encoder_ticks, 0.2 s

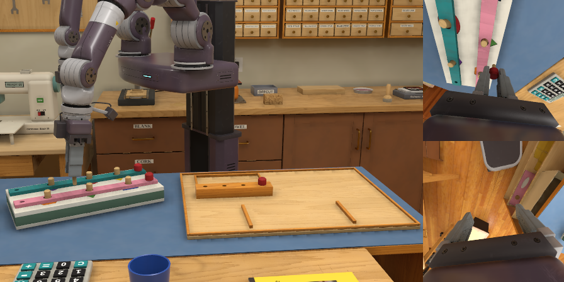R joints -12 9 42 115 0 14 12, 324 -132 167, 0 0 -100, 0 100 0, 94. L joints 23 43 38 58 6 35 -36, 526 375 122, 13 -1 -99, 13 99 0, 20. Torso joints 852. Base. Camera 925 1455 501, -57 -77 -27, -80 60 0
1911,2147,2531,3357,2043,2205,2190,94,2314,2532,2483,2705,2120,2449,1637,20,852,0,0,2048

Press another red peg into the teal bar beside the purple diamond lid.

1911,2147,2530,3357,2045,2206,2188,94,2249,2585,2442,2656,2109,2478,1724,0,852,0,0,2048
